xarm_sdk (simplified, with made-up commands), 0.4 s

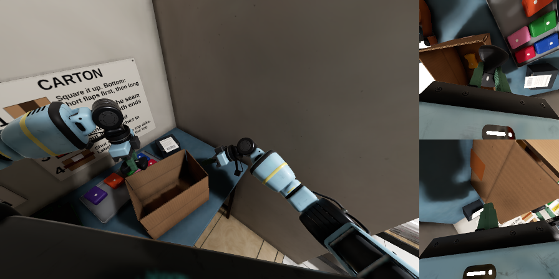R 500 95 144, -4 83 -55, -87 24 43, 0. L 382 338 237, -4 -4 -100, 92 38 -5, 25. Base. Head 9 41. Camera 96 13 649, 74 11 -66, 15 -99 0
right.set_servo_cartesian([500.0, 94.6, 143.5, 142.3, 45.6, -134.5])
right.set_gripper_position(0)
left.set_servo_cartesian([381.6, 337.7, 236.9, -176.9, 0.9, 112.6])
left.set_gripper_position(192)
base.move(0.0, 0.0, 0.0)
head.move(8.5, 41.3)

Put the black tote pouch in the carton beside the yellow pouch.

right.set_servo_cartesian([500.1, 94.4, 143.6, 142.2, 45.7, -134.5])
right.set_gripper_position(1)
left.set_servo_cartesian([384.1, 218.3, 229.8, -175.4, 0.5, 132.6])
left.set_gripper_position(188)
head.move(8.7, 41.4)
